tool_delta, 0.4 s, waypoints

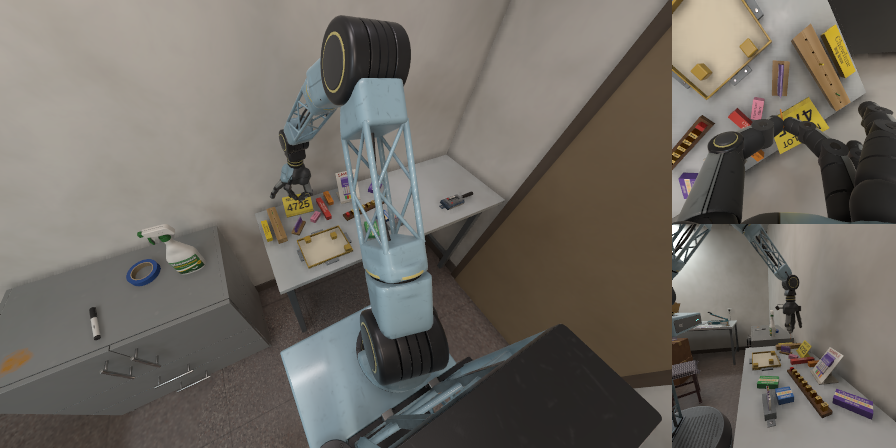R -166 714 741, -8 100 2, -96 -8 27, 0, tips 0 -13 175, 30 103 172, 0 8 177, -30 105 172. Camera 888, 0 77 64, 100 0 0

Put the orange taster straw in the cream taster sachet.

R474402480501499520500t500506497i500491505m500489495r500494503
